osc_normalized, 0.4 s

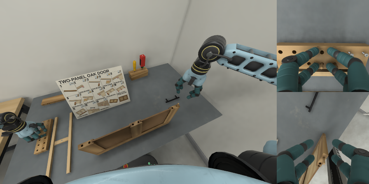R 398 -277 300, -1 0 -100, -71 -71 0, 36, tips 19 -26 131, 19 26 131, -19 26 131, -19 -26 131. L 353 597 37, 0 0 -100, 96 29 0, 15, tips 19 16 131, 19 -15 131, -19 -16 131, -19 15 131. Base. Camera 128 -8 667, 62 -7 -78, -10 -99 0

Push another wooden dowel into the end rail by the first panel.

[0.000, 0.000, 0.000, 0.000, 0.000, 0.000, 0.36, 0.000, 0.000, 0.000, 0.000, 0.000, 0.000, 0.000, 0.000, 0.000, 0.000, 0.000, 0.000, 0.000, 0.000, 0.000, 0.000, 0.000, 0.000, 0.91, 0.000, -0.038, 0.000, 0.000, 0.038, -0.003, 0.000, 0.028, -0.002, 0.000, -0.032, 0.000, 0.000, 0.000, 0.000]
